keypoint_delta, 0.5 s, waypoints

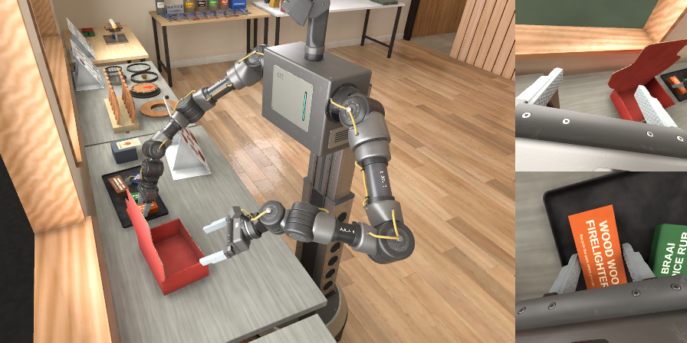R -475 1103 1276, -29 94 -18, -52 0 86, 63. L -120 769 748, -89 46 -3, -4 0 100, 110. Base. Camera 1125, 1 57 82, 100 -3 0

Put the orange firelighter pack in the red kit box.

R500480500491499515510499485 L500500500 B500500500
